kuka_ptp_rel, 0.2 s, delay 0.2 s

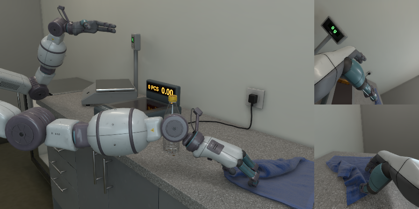R joints 97 21 7 30 -13 -41 62, 1103 -622 25, 60 10 -79, 38 -91 17, 53, tips 25 22 154, 30 96 154, 6 96 154. L joints 83 38 -15 120 -134 66 -74, 774 164 449, 47 -88 -10, -88 -47 0, 119, tips 21 13 152, 30 -130 154, 6 -130 154. Torso joints 398. Camera 644 -1240 446, 28 92 -27, 96 -29 2

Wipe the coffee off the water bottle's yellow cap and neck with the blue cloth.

R: PTP_REL {A1 -1.24, A2 -0.14, A3 -0.25, A4 2.75, A5 -0.98, A6 -0.98, A7 0.72}
R: GRIP(43.5)
R: SET_thumb({thumb_x 0.2, thumb_y 1.1, thumb_z -1.0})
R: SET_index({index_x 0.0, index_y -1.4, index_z 0.0})
R: SET_middle({middle_x 0.0, middle_y -1.0, middle_z 0.0})
L: PTP_REL {A1 -0.03, A2 0.10, A3 0.13, A4 0.21, A5 0.07, A6 0.07, A7 0.09}
